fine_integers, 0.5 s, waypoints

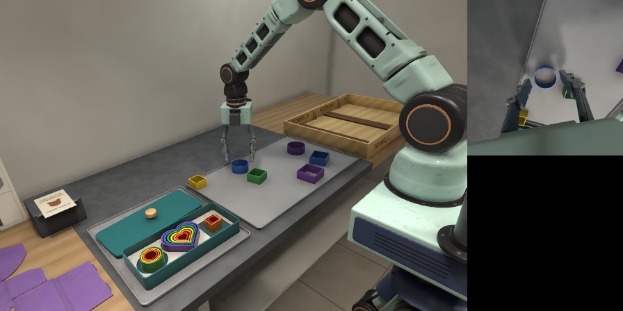R 591 -17 60, -1 0 -100, -80 -60 1, 72. Base. Camera -110 632 535, 67 -60 -44, -68 -73 -6
59064,-1710,6018,28008,-14096,-54,7175,0,0,0

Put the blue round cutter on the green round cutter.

59040,-1697,3795,28007,-14093,-53,5252,0,0,0
